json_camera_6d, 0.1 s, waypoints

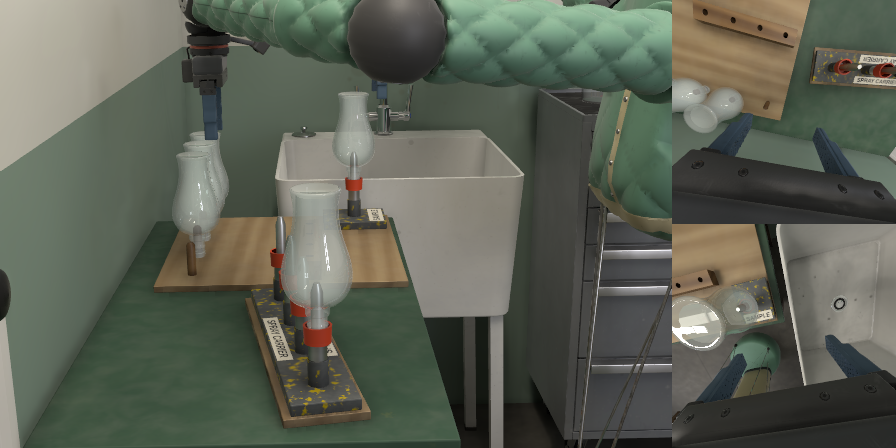R 91 -287 2011, 1 96 27, -5 -27 96, 110. L -203 -160 1568, 2 96 27, 4 26 -96, 84. Base. Camera 553, -1 -96 -27
{"right": {"position": [0.091, -0.287, 2.011], "rotation": [-0.999, 0.027, -0.042, -0.048, -0.269, 0.962], "gripper": 0.110}, "left": {"position": [-0.203, -0.160, 1.568], "rotation": [0.999, -0.030, 0.031, 0.038, 0.264, -0.964], "gripper": 0.084}, "base": [0.000, 0.000, 0.000]}

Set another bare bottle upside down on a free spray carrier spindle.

{"right": {"position": [0.092, -0.287, 2.011], "rotation": [-0.999, 0.025, -0.042, -0.047, -0.269, 0.962], "gripper": 0.110}, "left": {"position": [-0.234, -0.163, 1.637], "rotation": [0.999, -0.021, 0.033, 0.038, 0.268, -0.963], "gripper": 0.084}, "base": [0.000, -0.001, 0.000]}
